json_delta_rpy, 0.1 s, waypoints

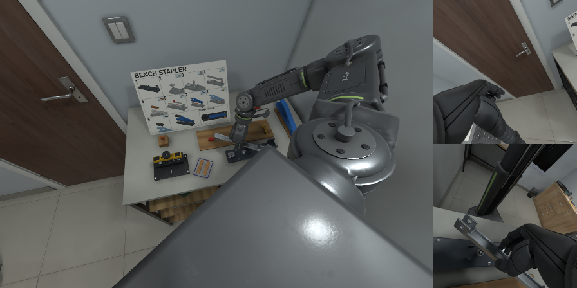R 316 -390 101, 10 -21 -97, -42 88 -23, 14, tips 12 26 104, 20 52 105, 5 53 105, -9 36 47, -18 35 42. L 462 339 447, 0 0 -100, -100 0 0, 81, tips 13 10 103, 18 -89 104, 3 -90 105, -11 -90 102, -24 -88 86. Base. Camera 103 -47 721, 38 -36 -85, -68 -73 0

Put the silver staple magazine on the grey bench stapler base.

{"right": {"position": {"x": -33.6, "y": -43.4, "z": -1.3}, "rotation": {"roll": 9.3, "pitch": 4.5, "yaw": 28.0}, "grip": 0.00, "thumb": {"thumb_x": 3.2, "thumb_y": 26.6, "thumb_z": -10.9}, "index": {"index_x": -3.0, "index_y": -14.0, "index_z": -6.0}, "middle": {"middle_x": -0.4, "middle_y": -12.7, "middle_z": -5.7}, "ring": {"ring_x": 0.8, "ring_y": -0.7, "ring_z": 0.5}, "little": {"little_x": 0.6, "little_y": -0.9, "little_z": 0.9}}, "left": {"position": {"x": -0.3, "y": 0.5, "z": 0.0}}, "base": {"forward": 0.1, "left": 0.1, "turn_left": 0.0}}
